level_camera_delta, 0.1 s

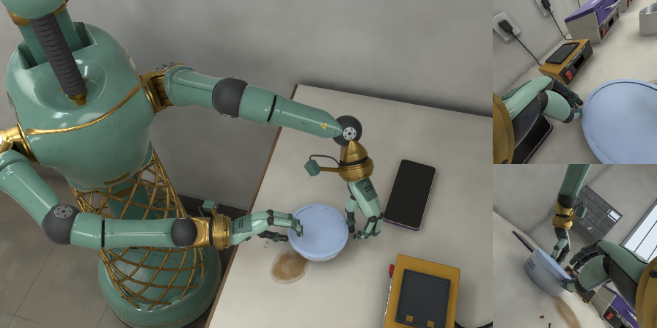R 5 923 510, 79 62 -2, 62 -79 -2, 30, tips 12 18 104, 18 61 105, 3 60 105. L 129 946 521, -24 95 -20, -68 -2 74, 4, tips 12 -32 104, 18 -48 105, 3 -48 105. Camera 1778, -7 80 59, 100 8 0

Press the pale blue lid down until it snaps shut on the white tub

R500500502500500500499t501500500i500500500m500500500 L500500500500500500501t501502501i500500500m500501500
